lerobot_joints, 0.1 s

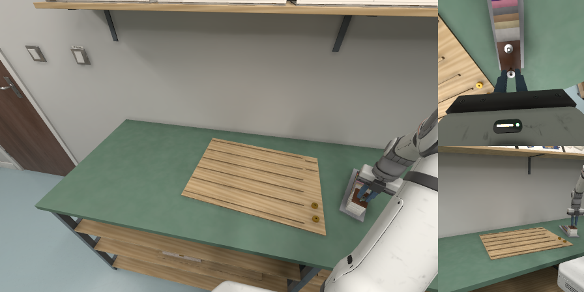R joints 32 30 103 0 47 -4, 512 -280 105, 0 0 -100, -47 -88 0, 17. Torso joints 507. Base. Camera 7 167 698, 75 15 -65, 19 -98 0
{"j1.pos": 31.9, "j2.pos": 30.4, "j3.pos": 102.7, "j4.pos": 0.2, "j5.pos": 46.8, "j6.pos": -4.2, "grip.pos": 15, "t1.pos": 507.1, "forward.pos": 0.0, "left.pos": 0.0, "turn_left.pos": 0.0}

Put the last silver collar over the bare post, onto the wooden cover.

{"j1.pos": 31.8, "j2.pos": 30.8, "j3.pos": 102.8, "j4.pos": 0.2, "j5.pos": 46.2, "j6.pos": -4.2, "grip.pos": 7, "t1.pos": 507.0, "forward.pos": 0.0, "left.pos": 0.0, "turn_left.pos": 0.0}
